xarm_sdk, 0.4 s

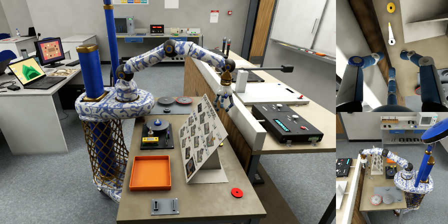R 669 -82 978, 0 0 -100, -85 53 0, 42, tips 0 -29 147, 25 15 146, -25 15 146. Base. Camera 507 -1165 1512, -13 87 -47, 99 15 0
arm.set_servo_cartesian([668.7, -82.3, 978.1, -180.0, -0.2, -121.7])
arm.set_gripper_position(254)
arm.move_thumb(0.0, -29.3, 146.6)
arm.move_index(25.3, 14.9, 146.4)
arm.move_middle(-25.0, 14.6, 146.3)
base.move(0.0, 0.0, 0.0)

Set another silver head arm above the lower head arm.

arm.set_servo_cartesian([669.1, -81.9, 888.4, -179.7, -0.2, -121.7])
arm.set_gripper_position(257)
arm.move_index(25.4, 14.9, 146.3)
arm.move_middle(-25.6, 14.8, 146.2)
base.move(0.1, 0.1, 0.0)
